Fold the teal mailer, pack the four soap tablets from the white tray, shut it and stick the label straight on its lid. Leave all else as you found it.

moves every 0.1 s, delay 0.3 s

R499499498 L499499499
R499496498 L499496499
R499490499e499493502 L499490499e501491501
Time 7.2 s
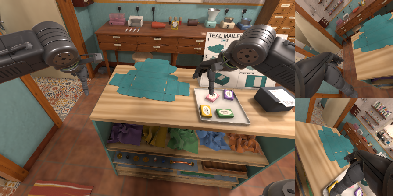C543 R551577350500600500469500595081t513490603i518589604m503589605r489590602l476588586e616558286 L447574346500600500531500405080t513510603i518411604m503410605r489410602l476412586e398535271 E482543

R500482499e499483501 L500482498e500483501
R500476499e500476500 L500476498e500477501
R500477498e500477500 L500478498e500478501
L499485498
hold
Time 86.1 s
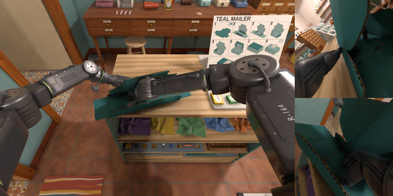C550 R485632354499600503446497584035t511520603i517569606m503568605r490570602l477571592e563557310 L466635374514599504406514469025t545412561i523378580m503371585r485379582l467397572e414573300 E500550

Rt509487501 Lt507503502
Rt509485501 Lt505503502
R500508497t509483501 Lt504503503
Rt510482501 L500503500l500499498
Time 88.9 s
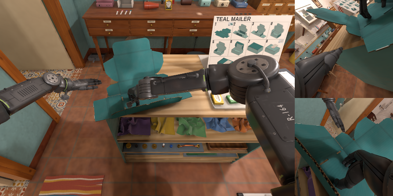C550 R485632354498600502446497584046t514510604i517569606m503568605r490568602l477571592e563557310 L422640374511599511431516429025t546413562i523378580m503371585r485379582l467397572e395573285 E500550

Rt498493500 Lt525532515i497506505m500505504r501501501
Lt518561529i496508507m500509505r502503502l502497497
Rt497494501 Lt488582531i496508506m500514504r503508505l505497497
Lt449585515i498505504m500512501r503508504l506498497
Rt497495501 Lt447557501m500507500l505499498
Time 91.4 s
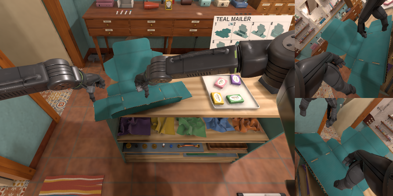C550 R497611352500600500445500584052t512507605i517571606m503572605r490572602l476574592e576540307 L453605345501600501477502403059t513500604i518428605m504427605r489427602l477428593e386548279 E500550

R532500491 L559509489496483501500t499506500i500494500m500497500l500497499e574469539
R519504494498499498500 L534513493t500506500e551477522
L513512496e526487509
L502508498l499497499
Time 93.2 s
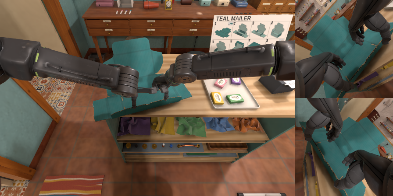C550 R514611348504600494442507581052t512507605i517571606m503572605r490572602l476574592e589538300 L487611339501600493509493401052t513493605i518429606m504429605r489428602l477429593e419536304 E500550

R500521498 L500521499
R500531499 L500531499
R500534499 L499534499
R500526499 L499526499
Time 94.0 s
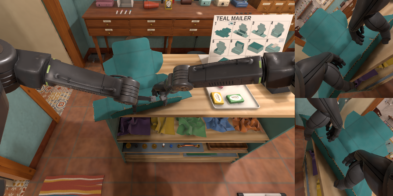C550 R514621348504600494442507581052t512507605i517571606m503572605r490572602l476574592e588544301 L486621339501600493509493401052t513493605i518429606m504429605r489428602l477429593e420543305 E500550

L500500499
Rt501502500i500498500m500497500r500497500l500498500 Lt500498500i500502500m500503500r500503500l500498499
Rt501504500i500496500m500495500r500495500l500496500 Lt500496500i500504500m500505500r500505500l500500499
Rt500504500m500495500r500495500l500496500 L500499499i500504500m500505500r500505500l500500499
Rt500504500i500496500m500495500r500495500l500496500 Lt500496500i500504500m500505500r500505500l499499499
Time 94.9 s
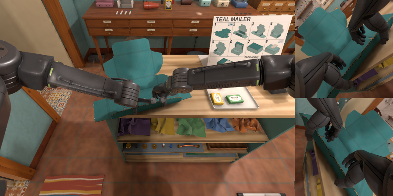C550 R514623348504600494442507581043t513511605i517567606m503566605r490567602l477569592e588546302 L487623339501600493509493401043t513489605i518433606m504434605r489433602l478432593e421544306 E500550

Rt500504500i500494500m500495500r500496500l500496500 Lt500495500i500506500m500505500r500505500l500496500
Rt500505500i500494500m500495500r500496500l500496500 Lt500495500i500506500m500505500r500505500
Rt500505500i501494500m500495500r500496500l500496500 Lt500495500i500506500m500505500r500505500
Rt500505500i501494500m500495500r500496500l500495500 Lt499495500i500506500m500505500r500505500
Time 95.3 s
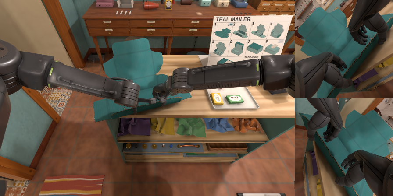C550 R514623348504600494442507581030t513516605i517559606m503559605r490560602l476563592e588546302 L487623339501600493509493401030t513484605i518441606m504442605r490441602l476425591e421544306 E500550

Rt500505500i500494500m500495500r500496500l500494500 Lt499495500i500506500m500505500r500505500
Rt500505500i500494500m500495500r500496500l501494500 Lt500495500i500507500m500505500r500505500
Rt500505500i500494500m500495500r500496500l501494500 Lt500494500i500507500m500505500r500505500
Rt500505500i500493500m500495500r500496500l500494500 Lt500494500i500507500m500505500r500506500
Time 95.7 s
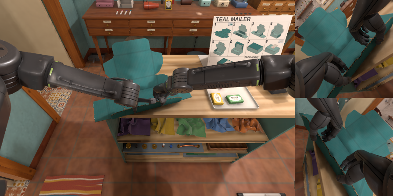C550 R514623348504600494442507581019t513521605i518553606m503553605r490555602l476558592e588546302 L487623339501600493509493401018t513478605i518448606m504447605r490446602l477424592e421544306 E500550

Rt500506500m500495500r500496500l500494500 Lt500494500m500505500r500506500
Rt500506500m500495500r500496500l500494500 Lt500497499r500506500
Rt500510497i499493498m500498499r500493500l500492500 Lt502481492i499511495m500504497r500507500l500501500
Rt503527487i498484492m501495496r500491500 Lt505466480i498520490m500507495
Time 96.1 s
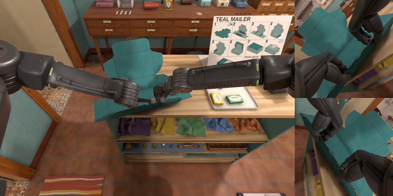C550 R514623348504600494442507581005t513528605i518545606m503546605r490550602l477549592e588546302 L487623339501600493509493401004t513472605i518456606m504454605r490454603l477425592e421544306 E500550

Rt506539474i497475486m501491494 Lt507457469i497526484m501510493l500502501
Rt506540471i497472483m501491494 Lt506460471i497527484m501507496l500503501
Rt505539472i496469482m500490495r500498500 Lt506461472i497529482m502508495r502507496
Ri496469481 Lm502509495r502508495l500501500
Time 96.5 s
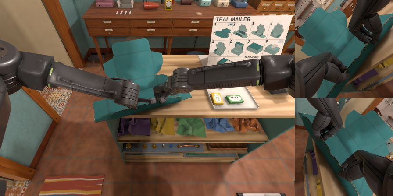C550 R514623348504600494442507581000t514533604i518545606m504541603r489541602l476541592e588546302 L486623339501600493510493401000t513467604i518457606m503459603r489461603l477426592e421544306 E500550

Rt505537473m502490494
Lr501506497
hold
hold
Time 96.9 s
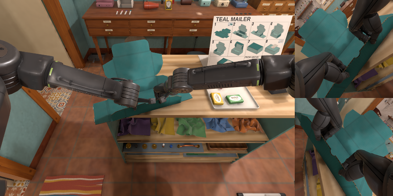C550 R514623348504600495442507581000t514534603i518545606m503541604r489539602l477540592e588546302 L486623339501600493510493401000t514467603i518457606m502459603r490462602l477429593e421544306 E500550

R497500498500502500500 L497500501500503500500
R495500496500506500500 L495499502500506500500
R493500488500511500500 L492499500500511500500
R492500479500515500500 L491499495500515500500
R491500472500518500500e497504502 L490500491500518500500
R491500469500519500500e494506503 L491499489500519500500
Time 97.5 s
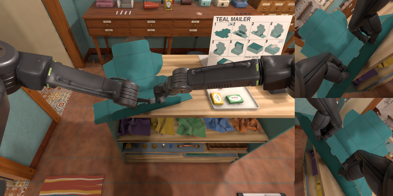C550 R514623348504600495444507582000t514534603i518545606m504541604r489539602l477540592e588546302 L486623339501600493507493401000t514467603i518457606m502459603r489462602l476428592e420544306 E500550

R490500468500519500500e491505504 L491500488500520500500t505462473i497529482m502509494l501501500e481495490
R491500469500519501500e489507505 L491499489500519500500
R492500473500516501500 L493499491500516500500
R493500479500513500500 L495499493500512500500
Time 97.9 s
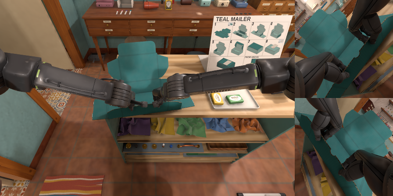C550 R512623342503600494459507591000t514534603i518544606m504541604r489539602l477540592e587547303 L483623338499600493491493401000t514467603i518457606m502459603r489462602l476428592e414543303 E500550

R495500486t504537474i496469481m500489493r502493496 L497499495500508500500
hold
hold
Rr501496497
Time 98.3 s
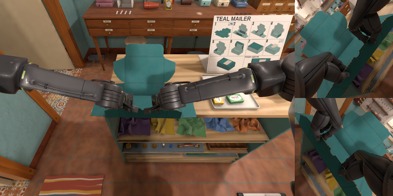C550 R510622334502600494475506597000t514534603i518545606m504541604r489539602l477540592e585548304 L480622335498600493473493404000t514467603i518457606m505459603r490462602l477429592e409541300 E500550

hold
hold
Rt501521490i498483493m500494497r500498499 Lt500478489i498516493m499505497r501503498
Rt500499500i500499500m500499500r500500501 Lt499500500i500501500m500501500r500501500
Ri500501500m500501500r500501500l500501500 Lt500501500i500499500m500499500r500499500l500499500
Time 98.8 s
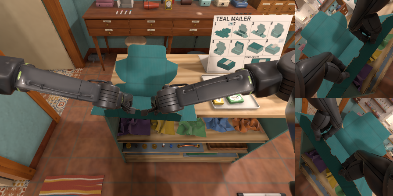C550 R509623332502600494479506598000t514534603i518544606m504541603r490538601l477540592e584549304 L480622335498600494469493405000t514467603i518457606m505459603r490462602l477429592e408541300 E500550

Rt500500499i500502500m500502500r500502500l500502500 L501500499t500500499i500498500m501498500r500498500l500498500
R500500499t500500499i500504500m500503499r500503500l500503500 Lt500500499i500497500m501497500r500497500l500499500
Rt500499500i500504500m500503500r500503500l500504500 Lt500500499i500494501m501497500r500496500l500497499
Rt500493500i500514500m500509501r500513501l500510500 Lt500506500i500487500m500490501r499487501l500494498
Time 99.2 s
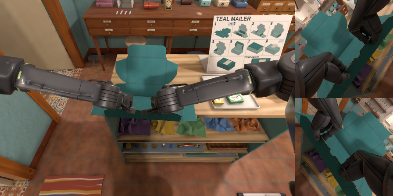C550 R509622332502600494479507597000t514531604i518545606m504542604r490538602l477541592e584549304 L480622335498600494469493405000t514471604i518457606m505459603r490462602l477428592e408541300 E500550

Rt499486501i500520498m500515502r500515501l500519500 Lt499514501i500478498m500484502r498479501l500491496
Rt499482500i500520497m500516501r500522500l500519500 Lt499518501i500480498m499481502r498477501l499487493
Rt499482501i500516499m500517501r500521500l500519500 Lt499517500i500482499m498480501r499480499l499485491
Rt500483500i500514500m500519500r500517500l500518498 Lt500516500i500485500m498481500r501482499l499487491
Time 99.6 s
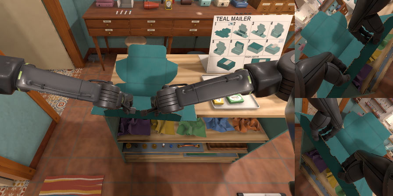C550 R509623332502600494479507597012t514526604i518552607m503549604r490547602l477549592e584549304 L480622335498600493470493405012t514475604i518450607m506451604r489453603l477423591e409541300 E500550

Rt500483500i500515500m500520500r500517500l500517496 Lt500517500i500484500m498482500r502488500l498485488
Rt500487500i500513500m500516500r500514500l500513496 Lm499487500r502487500l499488488
Rt500493500r500511499 Li500493500r501491500l500493493
Ri500502500 Lr500494499l501499499
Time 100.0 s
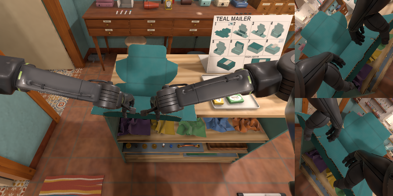C550 R509623332502600494479507597057t513504605i518574605m503572605r490572603l476575591e584549304 L480622335498600493470493405058t513497605i518425605m504425605r488426602l475406581e409541300 E500550

Ll501501501
Ll501502503
Ll501503503
Ll501503504
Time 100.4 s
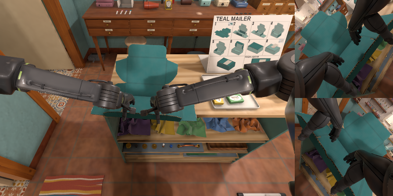C550 R509623332502600494479507597078t513494605i518585605m503585605r490585602l476583588e584549304 L480622335498600493470493405078t513506605i518415605m503416605r490416602l475397573e409541300 E500550

Ll501503503
Ll500503502
Ll500503503
Ll500503503
Ll500504503
Ll500504503
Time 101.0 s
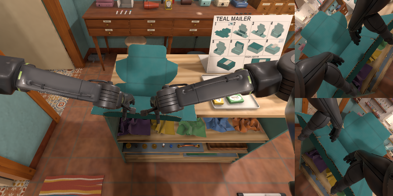C550 R509623332502600494479507597078t513494605i518584605m503585605r490585602l476583588e584549304 L480622335498600493470493405078t513506605i518415605m503416605r490415602l477403579e409541300 E500550

L501499499l500504503
Ll500503503
Ll500504503
Ll500504503
Ll500503502
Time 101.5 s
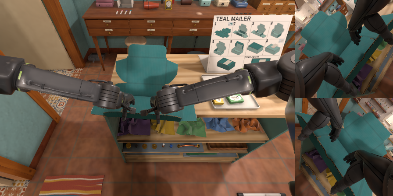C550 R509623332502600494479507597078t513494605i518584605m503585605r490585602l476583588e584549304 L480622335498600493470493405078t513506605i518415605m503416605r490415602l476408583e409541300 E500550

Ll500503502
hold
R500498499 L500498498
R500488497 L500488497
R500476496 L500476496
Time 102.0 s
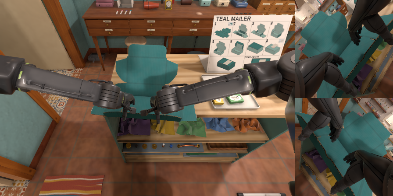C550 R509623332502600494479507597078t513494605i518584605m503585605r490585602l476583588e584549304 L480622335498600493470493405078t513506605i518415605m503416605r489415602l476414587e409541300 E500550

R500467494 L500467495
R500464494e504478496 L500464494e496476492
R500473495e502482497 L500472495
R500483497
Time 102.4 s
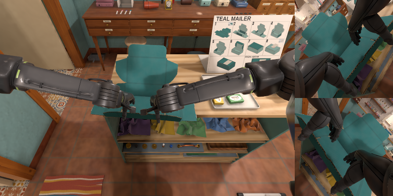C550 R509620331502600494479507597078t513494605i518584605m503585605r490585602l476583588e584547304 L480620334498600493470493405078t513506605i518415605m503416605r489415602l476416588e408539299 E500550

R500493498499500500500
hold
hold
hold
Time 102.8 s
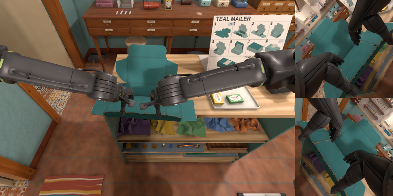C550 R509611330502600494479506597078t513494605i518584605m503585605r490585602l476583588e585542303 L480611333498600494469493405078t513506605i518415605m503416605r489415602l476416588e407533297 E500550

R518499503502490501500t500497499i500503500m500503500r500503500l500503498 L503500505501511499500
R537500507503479502500t500494498i500506498m500507499r500506500l500505497 L506501512501522499500
R553500511504470503500m500506499 L509502517502531499500
R560500512505466504500i500503499e562498453 L511502519502535499500
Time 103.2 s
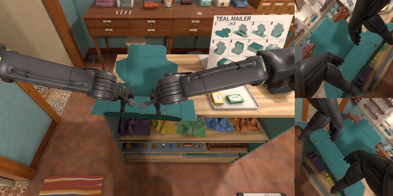C550 R509611330502600493479507597078t513494605i518584605m503585605r490585602l476583588e585541303 L480610333498600493470493405078t513506605i518415605m503416605r489415602l476416588e407533297 E500550

R562500512505465504500l500504498 L510502520502536498500e503505503
R562499512505465504500e548498452 L509503520502537498500e505507505
R562499513505465504500e541506455 L508502521503537497500e506512507
R560499516506466504500 L508503521503535497500e507519509
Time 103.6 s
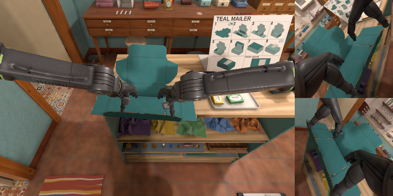C550 R521611333501600496455504589081t513489603i518590603m503591604r490591602l477586587e601541293 L482611337497600495446494416078t513506605i518415605m503416605r489415602l476416588e406533297 E500550

R550501529505469504500 L507508518503526497500e507521509
R539502544504472503500 L505515514
R528503556503473503500 L502521511
R522504561502474503500 L500524509
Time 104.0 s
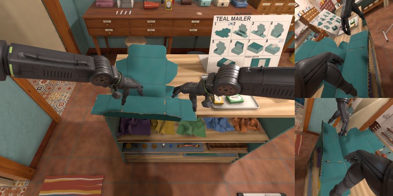C550 R540611337498600500426498567081t513488603i518591604m503591604r490591602l477589585e614542279 L485612344497600497418496443078t513506605i518415605m503416605r489415602l476416588e408536299 E500550

R519504562502475503500 L500525508
R518504559502477503500 L500524506
R512503542502483503500 L500518504
R506502524
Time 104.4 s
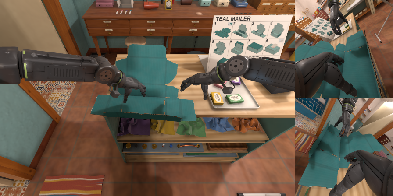C550 R551612352495600501410495543081t513488603i518591604m503591604r490591602l477589585e612549283 L486617348499600499411498454078t513506605i518415605m503416605r489415602l476416588e410542301 E500550

hold
R500499501
R500499499501499499500
R500499499
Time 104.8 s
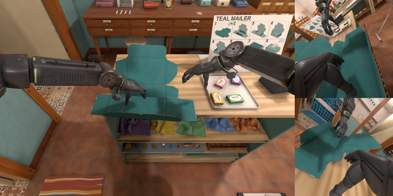C550 R556614367491600501403491524081t513488603i518591604m503591604r490591602l477589585e601556293 L486624350499600499411499454078t513506605i518415605m503416605r489415602l476416588e411546301 E500550

hold
hold
R497506508500499500500 L500507499
R494513517500498500500 L500514498
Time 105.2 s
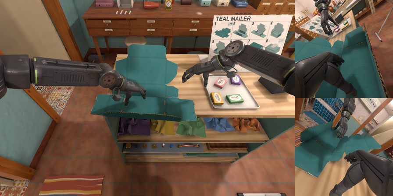C550 R556614368491600502403491522081t513488603i518591604m503591604r490591602l477589585e600557294 L486624350499600499411499454078t513506605i518415605m503416605r489415602l476416588e411546302 E500550

R492520525500497500500 L499521499
R490523526 L499523499e506513504
R490522517 L499520499e507511504
R490519505501499500500 L500514499
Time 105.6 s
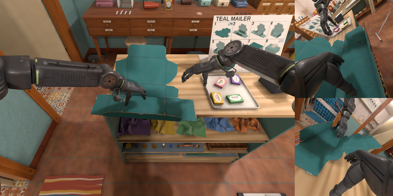C550 R556615370491600502403491521081t513488603i518591604m503591604r490591602l477589585e597558296 L486626350499600499411499454078t513506605i518415605m503416605r489415602l476416588e412547303 E500550

R491517495 L500510498
R490515491 L500507497
R486517488e503504499 L500507497
R483518487e505503497 L500507498
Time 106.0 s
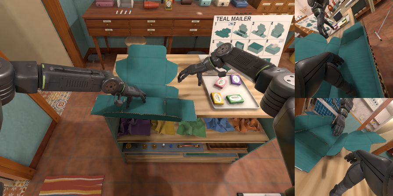C550 R553622376491600501402491519081t513488603i518591604m503591604r490591602l477589585e586564302 L486632350499600499411499454078t513506605i518415605m503416605r489415602l476416588e414550303 E500550

R487513481
R492507474 L500506498499501502500
R494497468500499500500 Lm501499502
R491490465
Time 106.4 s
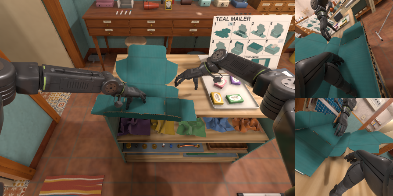C550 R549627374491600502402491518081t513488603i518591604m503591604r490591602l477589585e587565302 L487633351500600500411500454078t513506605i518415605m503416604r489415602l476416588e413551304 E500550

R484485465500498500500
R476485466 L499506498t500499500
R468488469499497500500e510486494 Lm502498502
R462493472i501501499e501488501 Lm502497502
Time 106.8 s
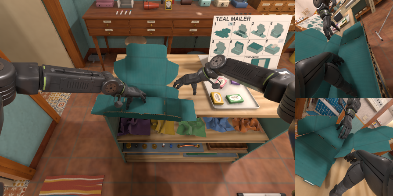C550 R547628366492600502402491518081t513488603i517590604m503591604r490591602l477589585e595563297 L487633351500600501411501454078t513507604i518415605m503416604r489415602l476416588e413551304 E500550

R460500479i501502499
R461505487
R466510497500499501500
R473514503
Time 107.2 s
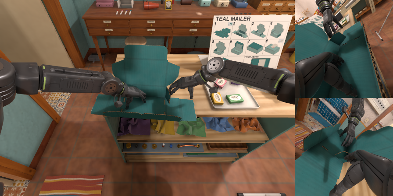C550 R540624358492600502402492517081t513488603i517590604m503590605r490591602l477589585e600558294 L486632351500600501411501454078t513506604i518415605m503416605r489415602l476416588e413551304 E500550

R482512504
R492507503 Lm502497502
R504492504
R515477507l502495503
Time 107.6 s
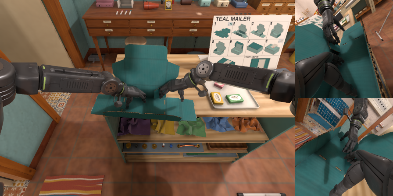C550 R528626354491600502402490516081t513488603i518591603m503591604r490591602l475592583e597559297 L486632351500600501411501454077t513506604i518415605m503416605r489415602l476416588e413551304 E500550

R520468513l502495503 Lm501497501
R519466518l500497502e501484500
R516467521r499501499l499501500 Lm501496501
R515470518 Lm501496501
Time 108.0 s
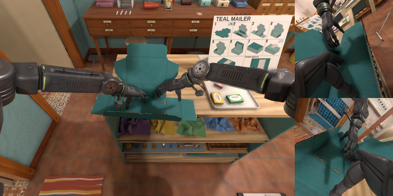C550 R526626355491600502402490515081t513488603i518591603m503591604r490591602l476592583e596559298 L487632351501600501411501454077t513506604i518415605m504416606r489415602l476416588e413551304 E500550

R517479498
R521489475
R524497456e539491469
R525501447e542492463 Lm500496501
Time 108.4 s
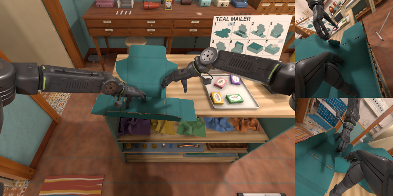C550 R532615361491600502402491515081t513488603i518591603m503591604r489592601l476589585e596555298 L487632351501600501411501454077t513506604i518415605m504416605r489415602l476416588e413551304 E500550

R525503443e541494460
R523504441e539497458
R516505440e534498459
R507505440e528498463
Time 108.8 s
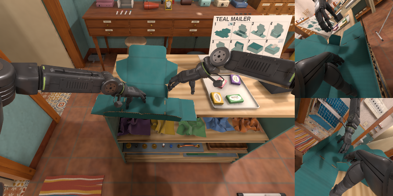C550 R539612352491600502402491515081t513488603i518591603m503591604r489592601l476589585e605552291 L486632351501600501411501454077t513506604i518415605m503416605r489415602l476416588e413551304 E500550

R499506440e523499466
R495506441e519499468 Le505503503
R494507441e516500469 Lm501495500
R494508444
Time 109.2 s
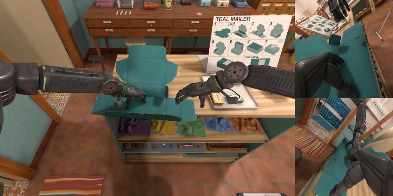C550 R544614334491600502402491515081t513488603i518591603m503591604r489592601l476589585e616551278 L486633351501600501411501454077t513506604i518415605m503416605r489415602l476416588e413552304 E500550

R495517460
R497528480
R499536497
R501539506
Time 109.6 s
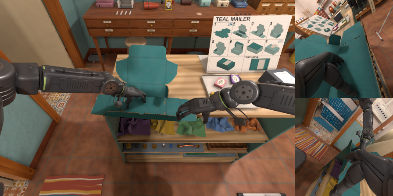C550 R543615319492600502402491515081t513488603i518591603m503591604r489592601l476589585e622551268 L486633351501600501411501454078t513506604i518415605m503415605r489415602l476416588e413551304 E500550

R502529513 Lt500501500
R504516520 Lm501495501
R502504528
R498497536e487501522
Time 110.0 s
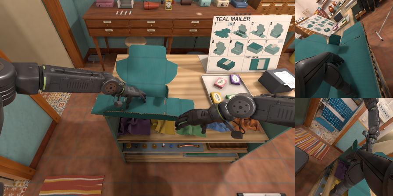C550 R542625313491600501402491515081t513488603i518591603m503591604r489592601l476589585e622554268 L486633351500600501411501454078t513506604i518415605m503415605r489415602l476416588e413551304 E500550

R490495540l499501499e482500529 Lm501495502
R482494542e477500534
R473496540e473500537
R466497536e470501537
